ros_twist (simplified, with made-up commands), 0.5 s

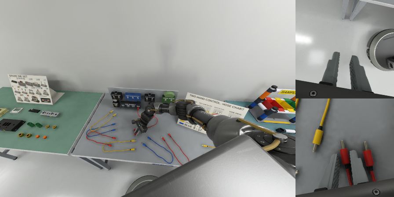R 502 -77 16, -6 50 -86, 99 14 1, 20. L 330 583 341, 22 -12 -97, -48 -88 0, 20. Base. Head -21 46. Camera 125 -29 811, 65 -26 -72, -37 -93 0

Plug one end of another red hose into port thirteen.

right_twist: {linear: {x: 0.000, y: 0.000, z: -0.001}, angular: {x: 0.00, y: 0.00, z: 0.00}}
right_gripper: {position: 0.000}
left_twist: {linear: {x: 0.000, y: 0.000, z: 0.000}, angular: {x: 0.00, y: 0.00, z: 0.00}}
left_gripper: {position: 0.020}
cmd_vel: {linear: {x: 0.000, y: 0.000}, angular: {z: 0.000}}
head: {pan: 0.00, tilt: 0.00}
